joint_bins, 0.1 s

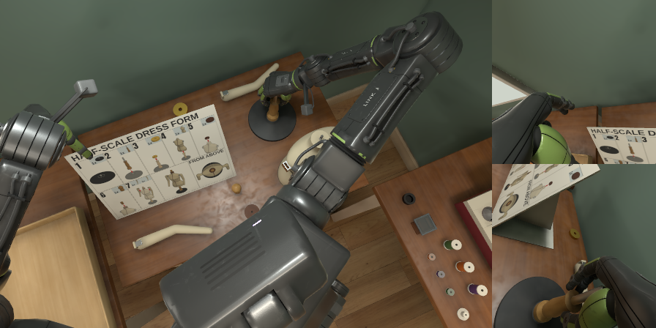R joints 7 114 -60 117 17 10 61, 289 -449 140, 1 -2 -100, 88 48 0, 29, tips 14 25 125, 24 69 126, 7 67 125, -10 41 57, -22 41 52. L joints 114 17 -78 92 77 -98 72, 492 8 491, 0 0 -100, -100 0 0, 96, tips 15 12 123, 23 -106 124, 6 -106 125, -10 -40 66, -21 -39 59. Torso joints 467. Base. Camera 69 -40 1109, 17 -19 -97, -79 -61 -1

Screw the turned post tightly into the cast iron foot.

109 126 149 113 100 157 128 83 128 129 128 128 128 128 128 128 128 128 129 129 128 128 128 128 128 128 128 128 128 128 255 128 128 128 128 128 128 128 128 128 128 128 128 128 128 128 128 128 128 128
